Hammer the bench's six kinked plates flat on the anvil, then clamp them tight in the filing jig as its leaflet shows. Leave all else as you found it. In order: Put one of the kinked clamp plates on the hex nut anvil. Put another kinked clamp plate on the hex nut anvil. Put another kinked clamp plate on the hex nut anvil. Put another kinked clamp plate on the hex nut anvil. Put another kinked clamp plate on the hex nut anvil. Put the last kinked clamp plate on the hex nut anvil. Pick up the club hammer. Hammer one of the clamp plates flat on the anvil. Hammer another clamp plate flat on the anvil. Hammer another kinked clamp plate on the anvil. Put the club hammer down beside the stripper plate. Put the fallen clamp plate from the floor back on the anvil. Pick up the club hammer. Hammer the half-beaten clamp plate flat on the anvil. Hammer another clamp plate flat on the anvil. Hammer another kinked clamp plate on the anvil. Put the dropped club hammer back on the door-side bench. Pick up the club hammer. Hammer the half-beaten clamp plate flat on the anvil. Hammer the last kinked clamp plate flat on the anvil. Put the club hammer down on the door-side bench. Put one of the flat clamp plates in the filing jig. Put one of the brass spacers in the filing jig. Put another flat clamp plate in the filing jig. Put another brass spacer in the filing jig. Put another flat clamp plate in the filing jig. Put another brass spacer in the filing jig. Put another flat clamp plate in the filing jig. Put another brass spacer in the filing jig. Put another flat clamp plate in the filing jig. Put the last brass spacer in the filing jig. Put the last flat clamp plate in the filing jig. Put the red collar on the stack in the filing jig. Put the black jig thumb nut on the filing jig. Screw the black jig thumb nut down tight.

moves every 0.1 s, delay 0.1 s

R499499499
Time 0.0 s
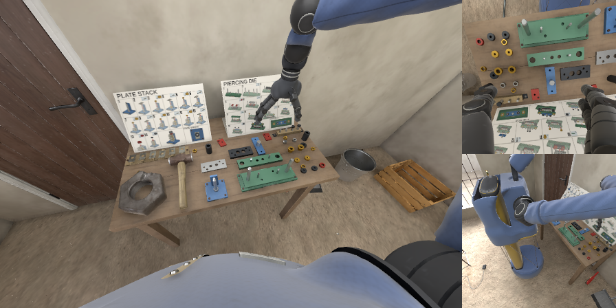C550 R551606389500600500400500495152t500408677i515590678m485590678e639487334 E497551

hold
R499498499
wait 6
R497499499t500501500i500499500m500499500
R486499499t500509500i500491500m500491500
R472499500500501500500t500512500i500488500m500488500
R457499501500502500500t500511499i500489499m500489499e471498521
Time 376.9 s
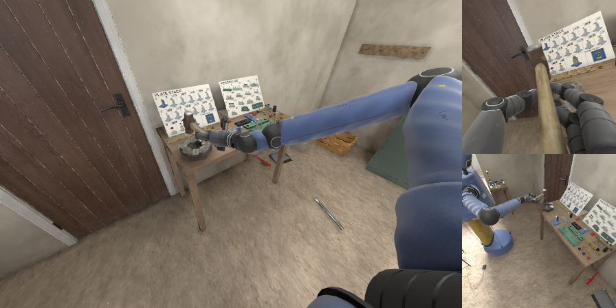C538 R466593405426526562566544561004t500491673i515529680m485507674e636530359 E486538

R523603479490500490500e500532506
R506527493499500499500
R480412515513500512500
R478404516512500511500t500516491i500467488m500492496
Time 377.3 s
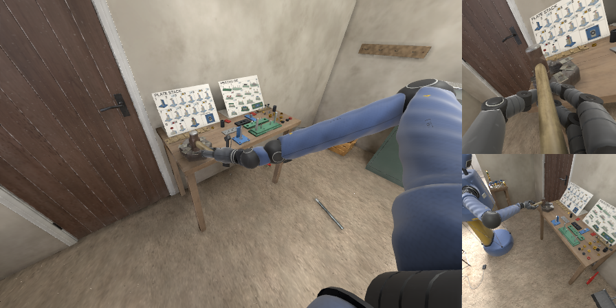C538 R468604403427531561567545559005t500492672i515530681m485508674e635534359 E486538

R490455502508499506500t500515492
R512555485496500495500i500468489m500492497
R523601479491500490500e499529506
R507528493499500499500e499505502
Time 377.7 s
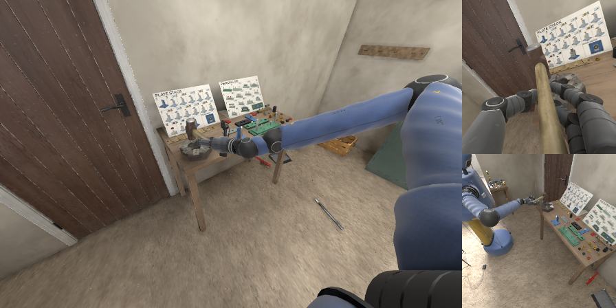C538 R471616400429538559570544557004t500491673i515529681m485506674e635537360 E486538

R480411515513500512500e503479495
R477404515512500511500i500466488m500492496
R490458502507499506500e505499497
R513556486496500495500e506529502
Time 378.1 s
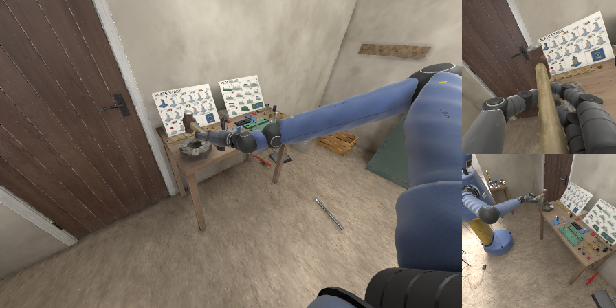C538 R466593405426526562566544561003t500492673i515529681m485506675e635528359 E486538

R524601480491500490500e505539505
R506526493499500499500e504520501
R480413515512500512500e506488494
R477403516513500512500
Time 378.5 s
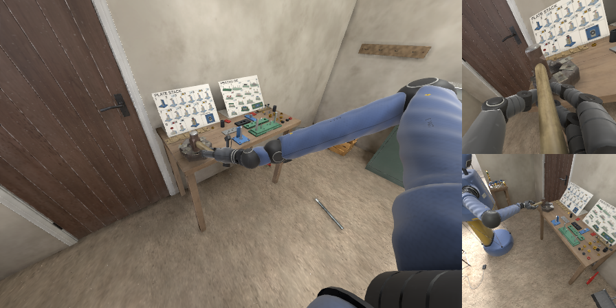C538 R468604403427531561567545559004t500492673i515530681m485506675e634532359 E486538

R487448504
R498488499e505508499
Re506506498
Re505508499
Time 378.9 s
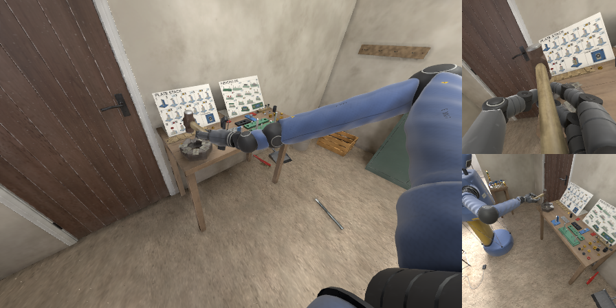C538 R466591405425525562565545561003t500491673i515529681m485505674e635527358 E486538

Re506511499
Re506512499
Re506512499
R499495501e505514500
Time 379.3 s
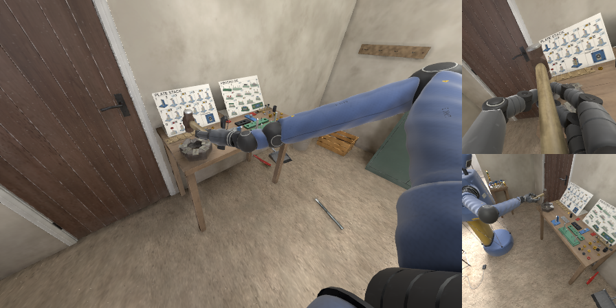C538 R466591405425525562565545561003t500491673i515529681m485505674e635527359 E486538

R501497514503501502500e505513500
R503499530e504511501
R505500546503503501500e502508502
R506501554502504500500e498507504
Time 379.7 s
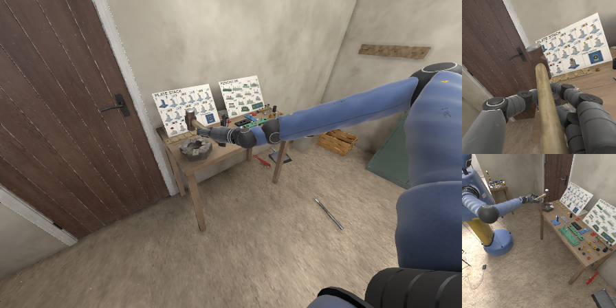C538 R467593420428527564568544559003t500491673i515529681m485505674e634527359 E486538

R507503558502505499500e494506506
R508501557502506499500e490504508
R508501558502506499500e488504509
R507501558502506500500e487505510
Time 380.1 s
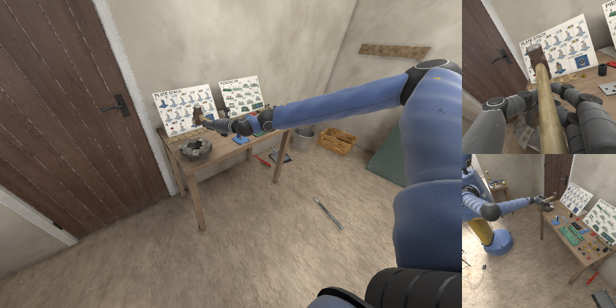C538 R471596442433532567573542553003t500491673i515529681m485505674e629525362 E486538

R507503557503505500500e485506511
R507507554503505499500e482510513
R506521544e486521513
R504537530504503501500e487532514
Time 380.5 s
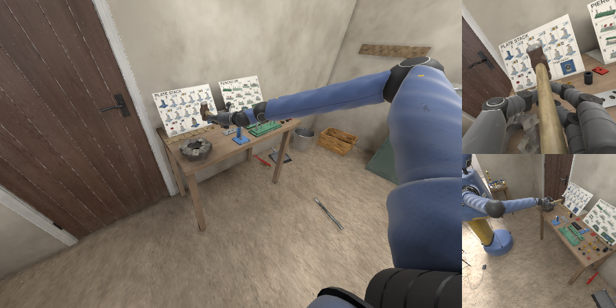C538 R474603465438536570578541548003t500491673i515529681m485505674e622527366 E486538

R503547515e489537513
R500546504e490536511
R499539497e494533508
R499530496e496530506
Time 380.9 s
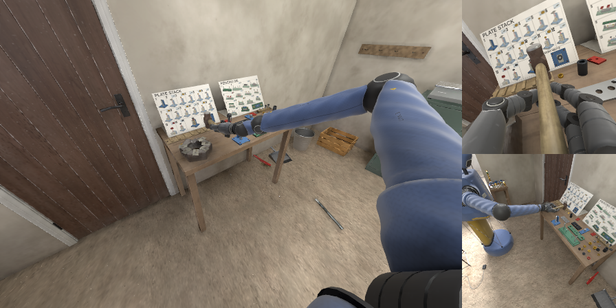C538 R475624469439536571579540547003t500491673i515529681m485505674e617537370 E486538

R499520498e496524505
R499514498e496520504
R498505498e499515502
R499499498e500512501
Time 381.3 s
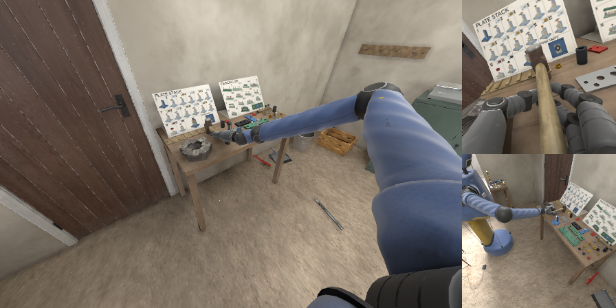C538 R475631469440535571579540547003t500491673i515529681m485505674e616542372 E486538

Re502511500
Re502509500
Re502508500
Re499505501
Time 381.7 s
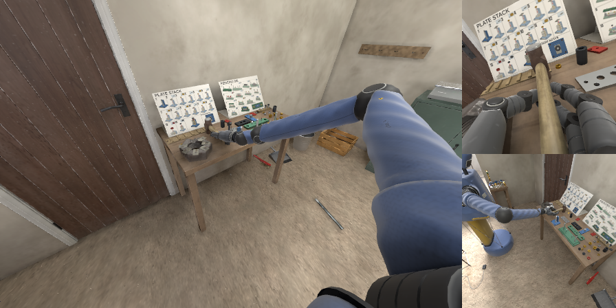C538 R475631469439535572579540547003t500491673i515529681m485505674e616543372 E486538

R500496498504500502500
hold
hold
R499495499503500502500
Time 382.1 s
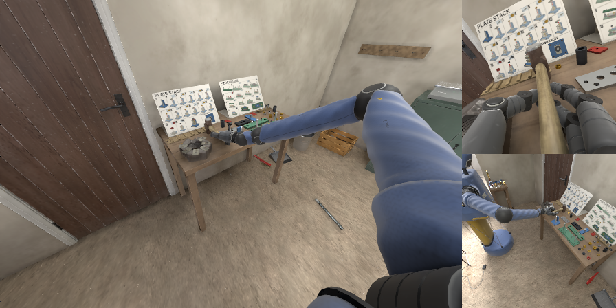C538 R475631469439534572578540547003t500491673i515529681m485505674e616543372 E486538

R500496498504500502500t500516491m500494497
hold
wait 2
Ri500471490
R499497499500500500500t500508497i500484496m500497499
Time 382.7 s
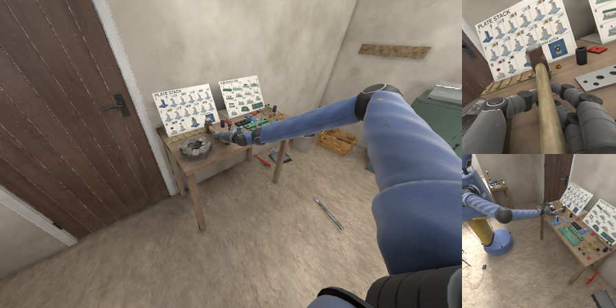C538 R475631468439533572578540548003t500491673i515529681m485505674e616543372 E486538

Rt500499500i500499500m500500501
Rt500498500i500501500m500502500
Rt500497500i500502500m500503500
R500499499t500496500i500503499m500504499
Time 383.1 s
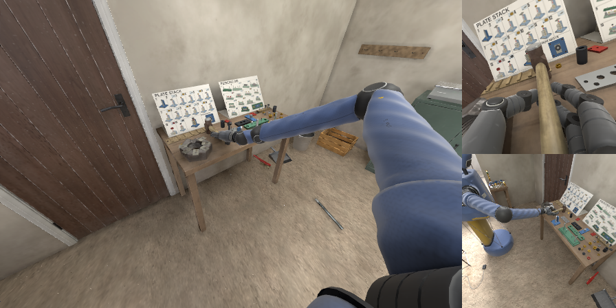C538 R475631469439535571578540547007t500490673i515532682m485507675e616542372 E486538

Rt500489501i500504498m500515501
Rt500479503i500510497m500523502
Rt500479503i500507498m500529502
Ri500501499m500528501
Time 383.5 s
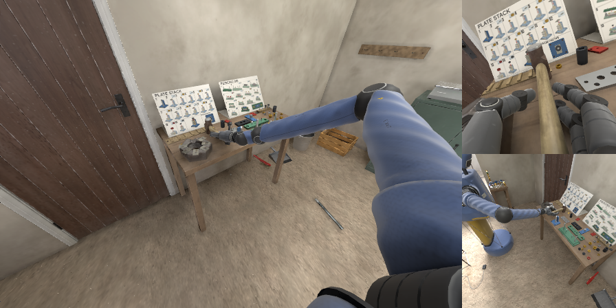C538 R475631469439534572578540548041t500471676i515540679m485528677e616543372 E486538

Rt500493501i500496499m500513501
Rm500500501
Rt500498500m500494501
Rm500494500
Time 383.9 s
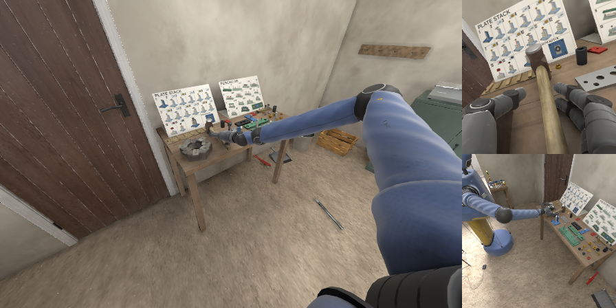C538 R475631469439533572578540548051t500464677i515537678m485540678e616543372 E486538

Ri500499500m500497500
Rm500497500
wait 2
Rm500498500
Rm500498500
hold
Rm500498499
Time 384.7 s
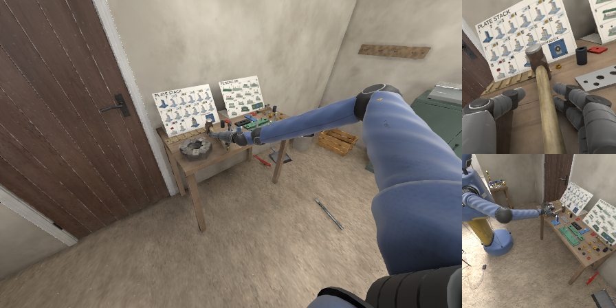C538 R475631469439533572578540548050t500463677i515536678m485535678e616543372 E486538

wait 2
Rm500498500
hold
R500499499499500499500
R501499500498500498500m500499500
hold
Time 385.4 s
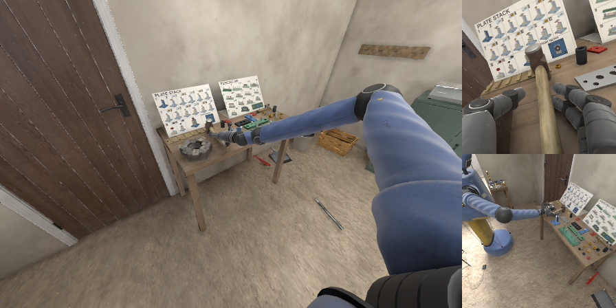C538 R475631469440535572579540547049t500463676i515536678m485534678e616542372 E486538

Rm500501500
hold
hold
R501505500504501500500t500502500i500498500m500498500
R502509500508503500500t500510498i500493499m500492499
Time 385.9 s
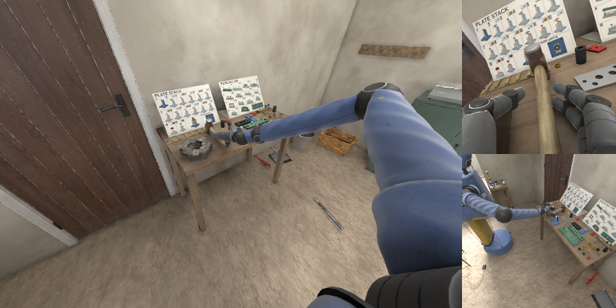C538 R475631469440535572579539547050t500463676i515536678m485535678e616543373 E486538

R502509500t500504499i500497499m500497499
R500501500503501500500t500512497i500490498m500491498
Rt500497501i500501501m500503501
Ri500502501
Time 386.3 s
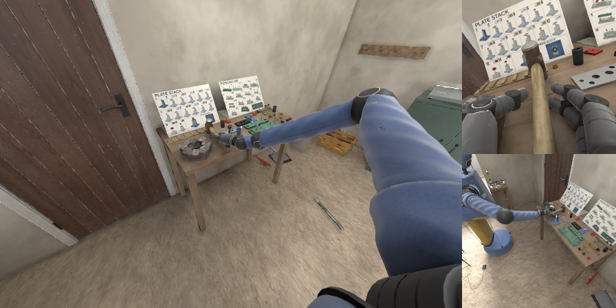C538 R476634470442531575580536548033t500472675i515529677m485528677e615546373 E486538

Rt500500502i500499501m500499501
Rt500503501i500496500
Rt500504500m500495500
Rt500505500i500495500m500496500
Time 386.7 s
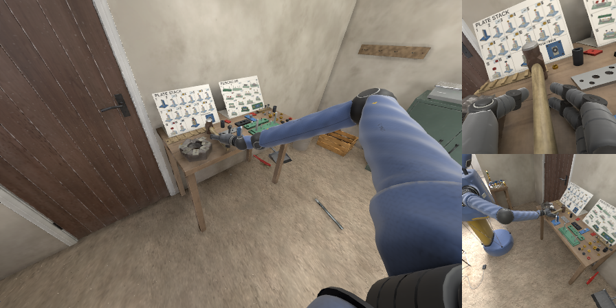C538 R476634470442530575580536548033t500472677i515527678m485527678e615547373 E486538

Rt500505500i500496500m500496500
Rt500505500i500496500m500495500
Rt500505500i500496500m500496500
Rt500505500i500496500m500496500
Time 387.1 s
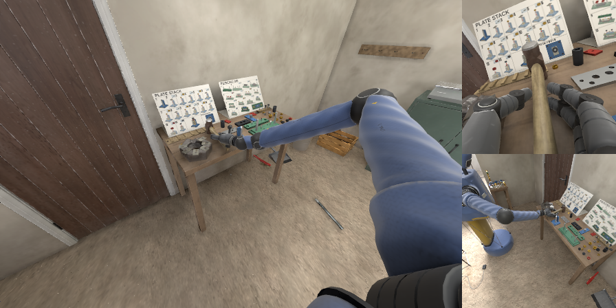C538 R476634470442530575580536548022t500477676i515523678m485522678e615547373 E486538

Rt500505500i500496500m500496500
Rt500499500i500496500m500496500
Ri500501500m500496500
Rm500495500
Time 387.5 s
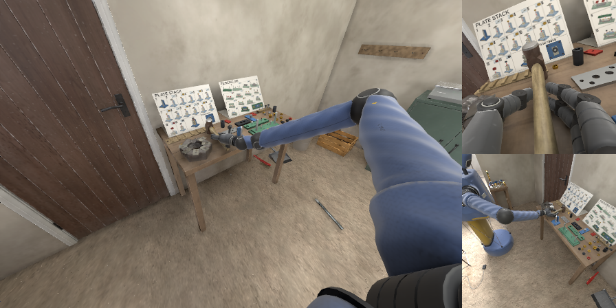C538 R476634470442530575580536548019t500478677i515521678m485518678e615547373 E486538

Ri500501500m500495500
Rt500502500i500499500m500500499
Rt500505499i500496499m500499499
hold
Rm500497499
Ri500496499
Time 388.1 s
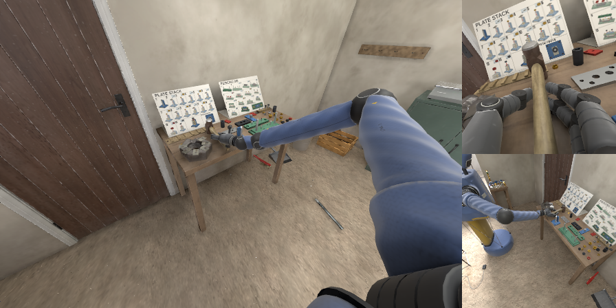C538 R476634470442530575580536548016t500480676i515520678m485516678e615547373 E486538

Rt500504498m500496498
Ri500495499m500496499
Rt500505498
Rm500496499
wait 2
Rt500509497i500491497m500493498
Rt500516494i500487495m500488496
Rt500518493i500485495m500487495
Ri500484495m500487495
Ri500484494
hold
R500496499
R500482499
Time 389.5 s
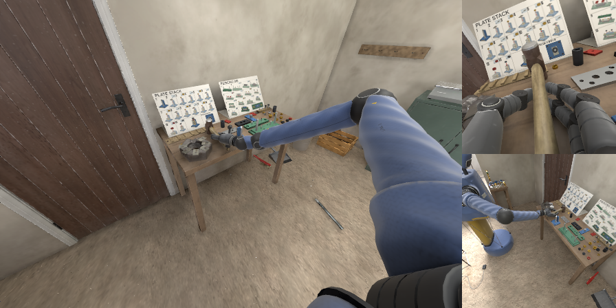C538 R476634470442530575580536548013t500481676i515520678m485513677e615547373 E486538

R499464498500499500500e507481495
R499446497500497500500t500520491i500482493m500487494e512470491
R498430496502496502500t500521490i500479492m500483492e516469488
R497427485502496503500t500523488i500477491m500481491e518473486
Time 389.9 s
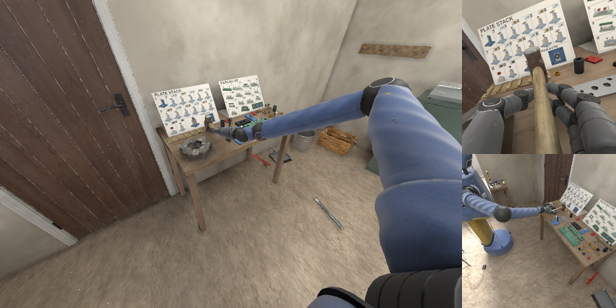C538 R477617468440533573579536549012t500483676i515521678m485515678e620534369 E486538

R495438471502495503500e520480485
R492455455503494504500e519490486
R490471445503495504500e520497487
R489480439503495504500e517502489
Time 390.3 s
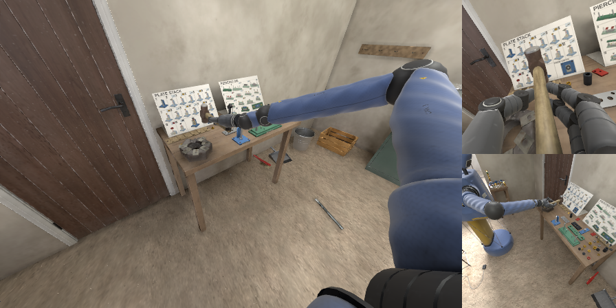C538 R474600452435533568575538554012t500484675i515521678m485515678e628525363 E486538

R488482439503495504500e517505490
R488484438503495504500e515506491
R488484439503495504500e514506492
R489485443503495504500e512507493
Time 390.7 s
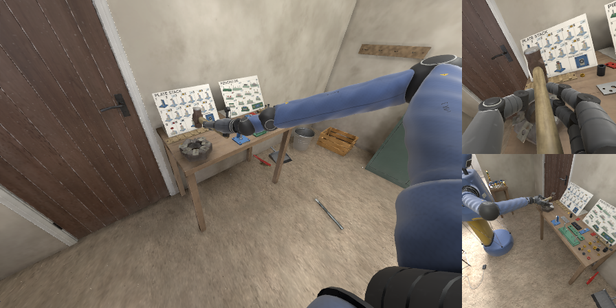C538 R470594424430532563571540558012t500484675i515521678m485515678e633523359 E486538

R490486449e508507496
R492487458503498503500e507508497
R493489468503498503500e506509498
R495493482e506512499
